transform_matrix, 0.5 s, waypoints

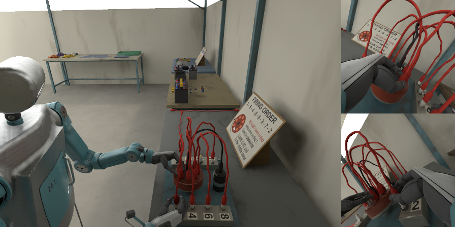R 551 -30 88, 38 92 -7, 91 -35 23, 15, tips 18 31 125, 22 63 126, 3 60 126. L 587 93 116, 49 -80 -34, -87 -49 -10, 14, tips 17 -31 123, 22 -62 127, 3 -58 125. Base. Camera 456 -593 699, 13 90 -41, 99 -15 -2
right matrix: -0.184 0.908 0.376 0.551 0.153 -0.351 0.924 -0.030 0.971 0.228 -0.074 0.088; gripper: 0.015; thumb: 0.018 0.031 0.125; index: 0.022 0.063 0.126; middle: 0.003 0.060 0.126
left matrix: 0.083 -0.867 0.491 0.587 -0.342 -0.488 -0.803 0.093 0.936 -0.101 -0.337 0.116; gripper: 0.014; thumb: 0.017 -0.031 0.123; index: 0.022 -0.062 0.127; middle: 0.003 -0.058 0.125
base: 0.000 0.000 0.000

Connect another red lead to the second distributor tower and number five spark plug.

right matrix: -0.183 0.908 0.376 0.542 0.154 -0.351 0.923 -0.050 0.971 0.227 -0.075 0.096; gripper: 0.030; thumb: 0.016 0.025 0.124; index: 0.022 0.070 0.125; middle: 0.004 0.070 0.125
left matrix: 0.084 -0.867 0.491 0.576 -0.342 -0.487 -0.803 0.114 0.936 -0.101 -0.338 0.125; gripper: 0.029; thumb: 0.015 -0.025 0.125; index: 0.022 -0.070 0.126; middle: 0.004 -0.069 0.125
